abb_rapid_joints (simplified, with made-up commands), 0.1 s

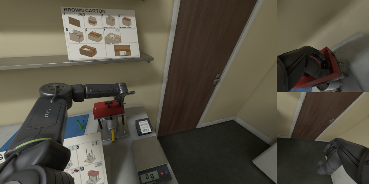R joints 128 68 -109 119 82 -74 52, 493 -270 434, 0 0 -100, 100 0 0, 17, tips 14 19 90, 14 60 91, 5 37 63, -9 34 55, -18 33 50. L joints 103 62 -116 90 57 -75 95, 566 449 255, 0 0 -100, -52 -85 0, 26, tips 13 -20 104, 20 -59 105, 6 -59 105, -9 -34 55, -18 -32 50. Torso joints 822. Base. Head 30 31. Camera 132 45 714, 74 43 -52, 50 -87 0
T_ROB_R: MoveAbsJ [128.1,67.9,-108.8,118.7,81.6,-74.1,51.8], v10, fine, tool0;
T_ROB_R: g_MoveTo 16.6;
T_ROB_R: Set_thumb [13.7,18.9,90.4];
T_ROB_R: Set_index [13.9,59.7,91.2];
T_ROB_R: Set_middle [5.0,36.6,62.6];
T_ROB_R: Set_ring [-8.7,34.0,55.4];
T_ROB_R: Set_little [-18.0,32.6,50.2];
T_ROB_L: MoveAbsJ [102.5,62.2,-116.2,90.1,57.4,-74.7,94.7], v10, fine, tool0;
T_ROB_L: g_MoveTo 26.5;
T_ROB_L: Set_thumb [13.0,-19.9,104.4];
T_ROB_L: Set_index [19.8,-59.1,105.0];
T_ROB_L: Set_middle [5.5,-58.8,104.8];
T_ROB_L: Set_ring [-8.8,-33.8,55.5];
T_ROB_L: Set_little [-17.6,-32.3,49.9];
Set_torso [821.6];
Set_base [0.0,0.0,0.0];
Set_head [29.9,31.4];

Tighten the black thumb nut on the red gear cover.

T_ROB_R: MoveAbsJ [128.0,67.9,-108.9,118.8,81.5,-74.0,51.9], v10, fine, tool0;
T_ROB_R: g_MoveTo 16.4;
T_ROB_R: Set_thumb [13.7,18.8,90.5];
T_ROB_R: Set_index [13.9,59.8,91.3];
T_ROB_R: Set_middle [5.0,36.7,62.9];
T_ROB_R: Set_ring [-8.7,34.1,56.0];
T_ROB_R: Set_little [-17.8,32.6,50.6];
T_ROB_L: MoveAbsJ [103.6,69.5,-116.6,93.2,58.6,-57.7,68.7], v300, fine, tool0;
T_ROB_L: g_MoveTo 21.3;
T_ROB_L: Set_thumb [13.0,-22.8,103.9];
T_ROB_L: Set_index [19.8,-56.3,105.0];
T_ROB_L: Set_middle [5.5,-55.5,104.9];
T_ROB_L: Set_ring [-8.7,-33.8,56.0];
T_ROB_L: Set_little [-17.3,-32.3,49.9];
Set_torso [822.4];
Set_head [29.8,31.4];
